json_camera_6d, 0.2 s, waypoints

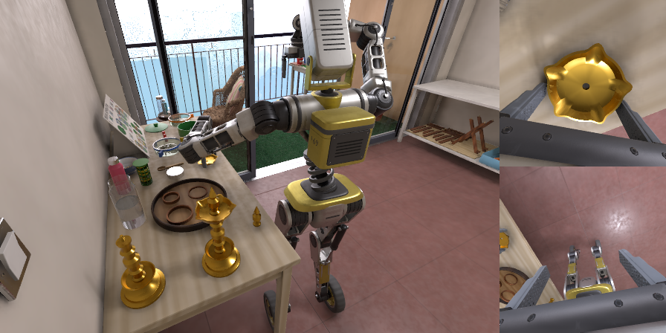R 216 -429 1159, 2 84 54, 96 -17 22, 110. L -208 -35 1302, 3 84 54, 30 -52 80, 110. Base. Camera 689, -2 -84 -54
{"right": {"position": [0.216, -0.429, 1.159], "rotation": [-0.274, -0.516, 0.812, 0.961, -0.168, 0.218], "gripper": 0.110}, "left": {"position": [-0.208, -0.035, 1.302], "rotation": [-0.954, -0.140, 0.267, 0.300, -0.519, 0.800], "gripper": 0.110}, "base": [0.000, 0.000, 0.000]}

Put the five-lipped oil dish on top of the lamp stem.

{"right": {"position": [0.216, -0.429, 1.159], "rotation": [-0.274, -0.516, 0.812, 0.961, -0.168, 0.218], "gripper": 0.110}, "left": {"position": [-0.214, -0.037, 1.304], "rotation": [-0.954, -0.141, 0.266, 0.300, -0.520, 0.800], "gripper": 0.110}, "base": [0.000, 0.000, 0.000]}
